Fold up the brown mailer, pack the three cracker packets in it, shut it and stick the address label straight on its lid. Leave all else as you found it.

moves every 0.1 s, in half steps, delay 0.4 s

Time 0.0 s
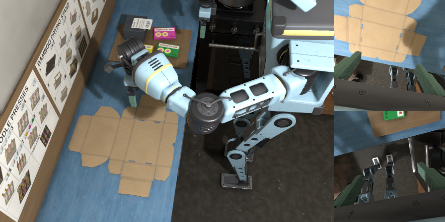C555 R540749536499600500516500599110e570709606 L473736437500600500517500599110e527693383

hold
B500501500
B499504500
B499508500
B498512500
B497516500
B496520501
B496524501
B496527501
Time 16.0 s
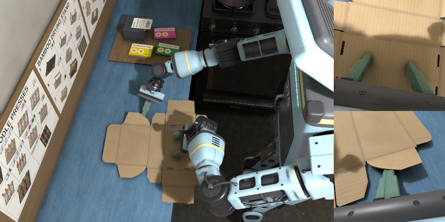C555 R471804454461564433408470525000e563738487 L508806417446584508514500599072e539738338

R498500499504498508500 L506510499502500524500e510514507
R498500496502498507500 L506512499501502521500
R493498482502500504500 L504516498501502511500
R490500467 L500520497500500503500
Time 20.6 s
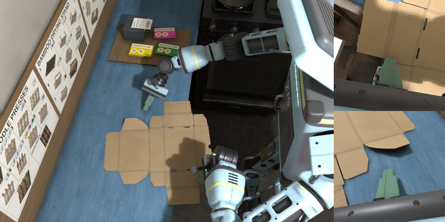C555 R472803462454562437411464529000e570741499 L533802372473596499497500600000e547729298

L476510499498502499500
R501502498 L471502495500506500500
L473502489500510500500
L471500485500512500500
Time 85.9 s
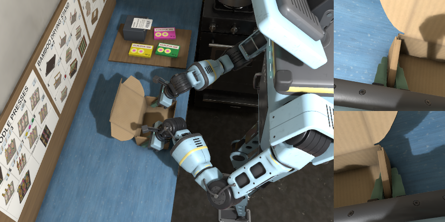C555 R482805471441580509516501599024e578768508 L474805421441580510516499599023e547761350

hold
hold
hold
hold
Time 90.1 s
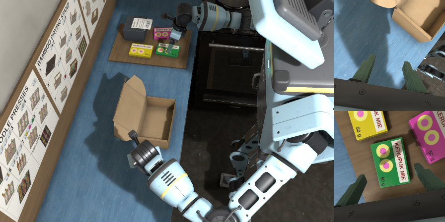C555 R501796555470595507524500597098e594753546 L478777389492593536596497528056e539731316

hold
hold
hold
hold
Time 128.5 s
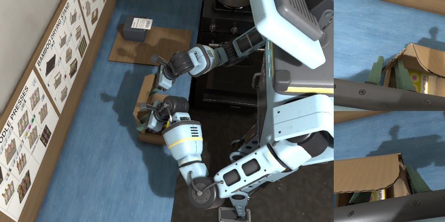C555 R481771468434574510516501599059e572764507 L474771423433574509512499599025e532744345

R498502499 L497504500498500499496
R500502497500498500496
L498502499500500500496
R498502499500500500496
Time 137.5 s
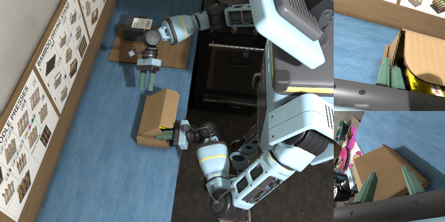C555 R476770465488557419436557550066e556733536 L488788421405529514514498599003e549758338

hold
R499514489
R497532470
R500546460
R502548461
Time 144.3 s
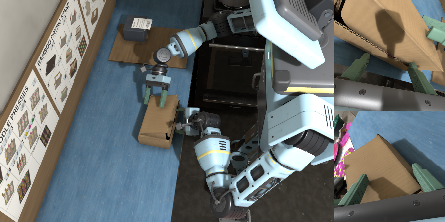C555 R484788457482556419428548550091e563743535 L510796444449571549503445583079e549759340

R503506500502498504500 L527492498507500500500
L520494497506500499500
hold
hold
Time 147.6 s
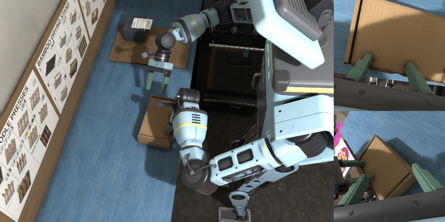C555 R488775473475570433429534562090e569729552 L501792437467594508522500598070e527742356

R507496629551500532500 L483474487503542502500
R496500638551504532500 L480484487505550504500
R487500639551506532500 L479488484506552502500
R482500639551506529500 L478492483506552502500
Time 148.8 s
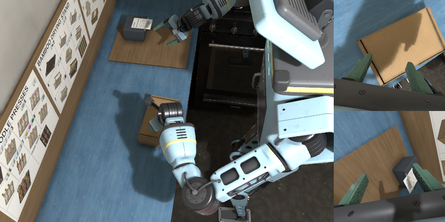C555 R490772554424560524446421527090e600714570 L490779428481591538585496552070e525727333

R495508562504500511500 L480492480506552502500
R498506536 L481494478505552504500
L485494481505548504500
R500500500 L490496487503530502500
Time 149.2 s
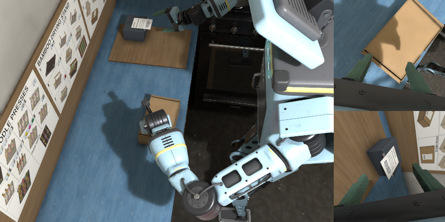C555 R488773578416544533459410516090e603715570 L486777424495589546599498515070e525723330

hold
hold
hold
hold
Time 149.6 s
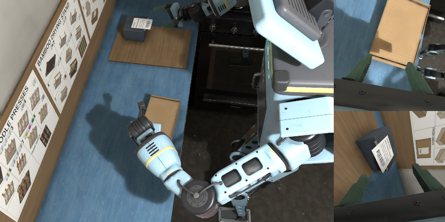C555 R487774584415541533462409514090e603716570 L482776420510587549598500480070e524723332

hold
hold
R500498500
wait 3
R500500500499500502460 L500500500500502500460
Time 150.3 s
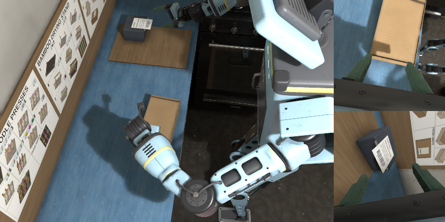C555 R487774584415541533462409515090e603716570 L481776420511587549598500478070e524723332

R500500500499500502460 L500500500500502500460
R500502500500500500460 L500500500500500500460
R500502500500500500460 L500500500500500500460
R500500500500500500474 L500500500500500500466
hold
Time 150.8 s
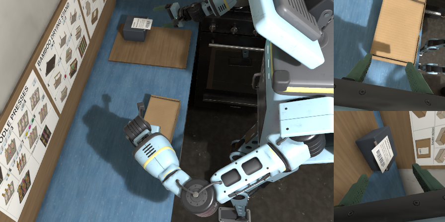C555 R487774584415541533462409515078e603716570 L482776420511587549597500477056e523723332

L500500500
hold
R497510500504498505500
R497526500505494514500
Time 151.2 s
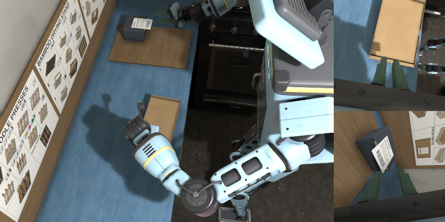C555 R487774584415540533462409515030e603716570 L482776420511587549597500478000e523723332

R496538499505490519500
R490534500507490520500
R486528502505490519500
R485526503505490516500
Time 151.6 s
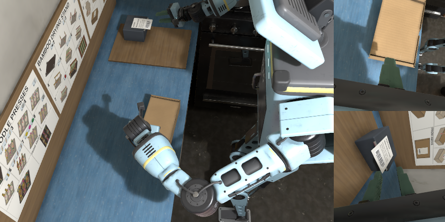C555 R487777584412536532466407512030e603719569 L482776420511587549597500478000e523723332

R474524505504488511500e475538476
R461520505502486504500e453518482
R454510508500486500500
R458508506498486499500
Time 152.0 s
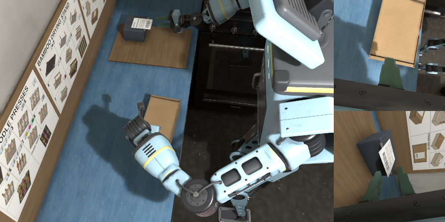C555 R485783585407523527478403507030e603732564 L482776420511587549597500478000e523723332

R471504505
R487500500
R498500499500500500500
hold
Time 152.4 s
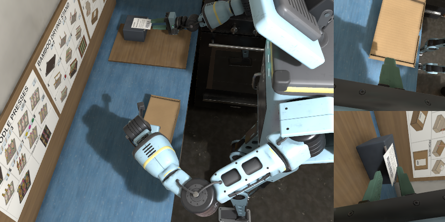C555 R476786586404520518480402504030e592734560 L481776420511587549597500478000e524723332

R500500500500500500470
hold
hold
hold
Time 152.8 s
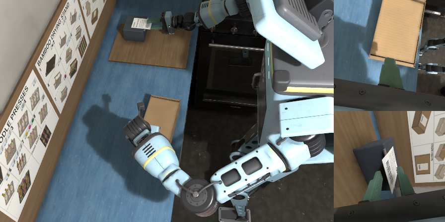C555 R474787586403520515480402504030e590734560 L482776420511587549597500478000e524723332

hold
hold
hold
R503500500
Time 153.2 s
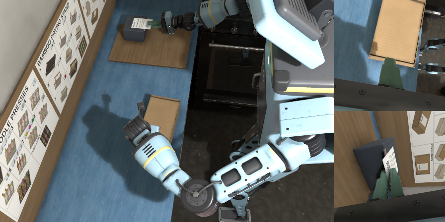C555 R474786586403520516481402504000e590734560 L482776420511587549597500477000e524723332

R503494500
R506488499
R508484499
R517486498
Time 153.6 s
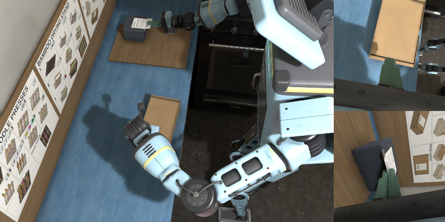C555 R474786586403519516481402504000e590734560 L482776420511587549597500478000e524723332

R518484496
R522484497
R526484495
R518490496
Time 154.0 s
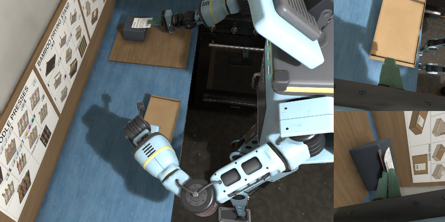C555 R475784586403521516480402504000e593732562 L481776420511587549597500478000e524723332

hold
R500500500500498500500
hold
R500500500
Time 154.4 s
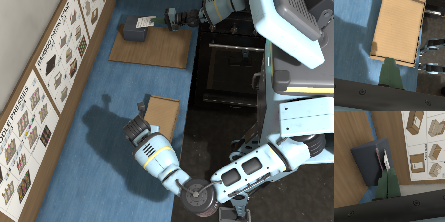C555 R480780585403521516480402504000e599730564 L481776420511587549597500477000e524723332

R502500497
R516492489500506500500
R533484480500510500500
R542480464502510501500
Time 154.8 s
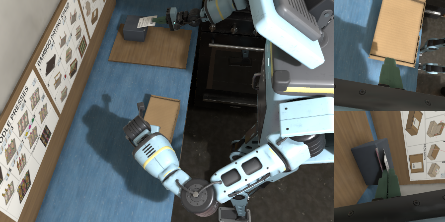C555 R480780585403521515480402504000e599730564 L481776420511587549597500478000e524723332

R545474438502508501500e542476514
R541478413500508500500
R534484400500506500500
R527488395500504500500
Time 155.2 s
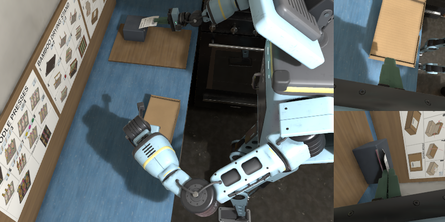C555 R485778582404520520480402505000e606728566 L481776420511587549597500477000e524723332

R523494391
R517498389
R515500388500498500500
R515500388e483540479
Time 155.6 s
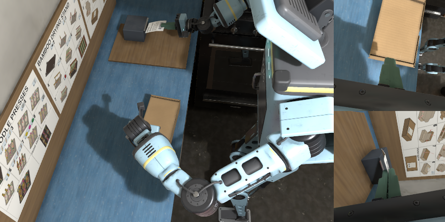C555 R494773560405520525480402505000e611725568 L482776420511587549597500478000e524723332

R517502389500498500500
R515502388
R515502388
R515500388500498500500
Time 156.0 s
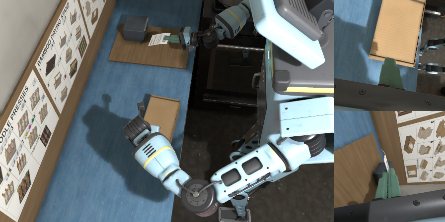C555 R497773539405521525480402505000e609733564 L482776420511587549597500478000e524723332

R517500389e477562447
R517502389499498502500e475562441
R515502388e475562431
R512502389500498500500e475560423
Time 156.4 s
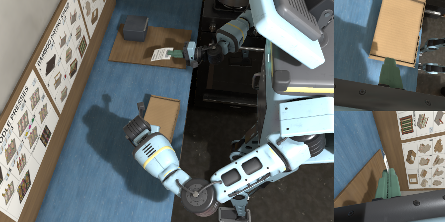C555 R501773515405521524480402505000e605746555 L482776420511587549597500478000e524723332

R507504389e473556417
R501512387e471552410
R491512390e469544406
R486516393e469536406
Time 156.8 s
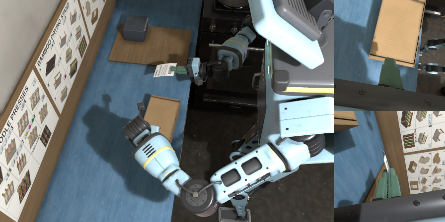C555 R504773491405520523480402505000e599759540 L481776420511587548597500478000e523723332

R481520403e470526411
R480518414e471516423
R481514430
R488512450500498500500
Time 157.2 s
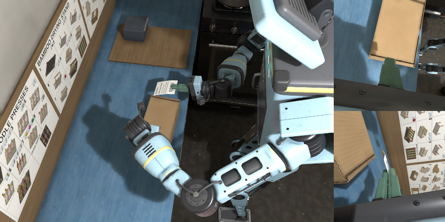C555 R503776467405521522480402505000e593769520 L481776420511587549597500478000e524723332

R493506477
hold
hold
hold
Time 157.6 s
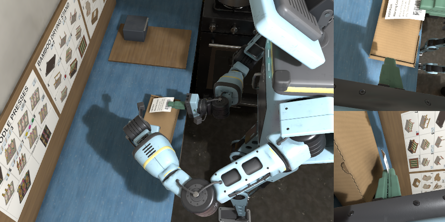C555 R499779449405521522480402505000e587772505 L481776420511587549597500478000e524723332

hold
R500512500 L499504522
R500524500 L499506544
R503526500 L500508556
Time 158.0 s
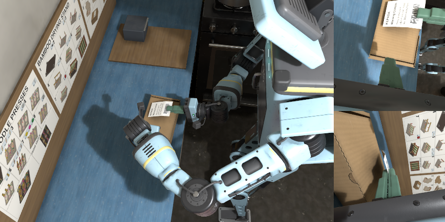C555 R499780448405520522480402505000e587772505 L482776420511587549597500478000e524723332

R504524501 L500506556
R506522499 L499508554
R506518499 L499508554e486500545
R504512498 L500510553
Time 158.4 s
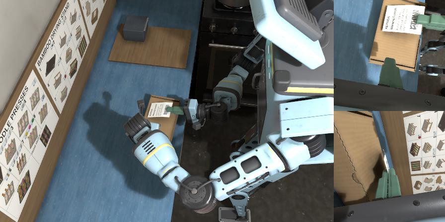C555 R499783448405520522480402505000e588772504 L481777427511587549597500477000e522724339

R503508500 L501510551
L505518549
L506524548
L508534542
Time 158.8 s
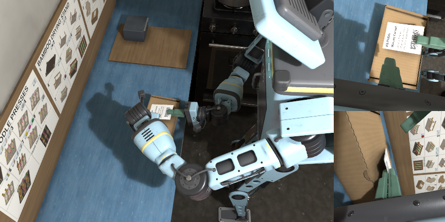C555 R500787448405520522480402505000e589772504 L481778438511587548597500477000e519725348

L507538533
L504540518
L501538508
L500524503
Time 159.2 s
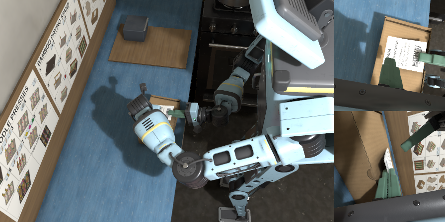C555 R500788447405520522480402505000e589773504 L483783448511587548597500477000e518728358

hold
hold
R501500498500500500510
hold
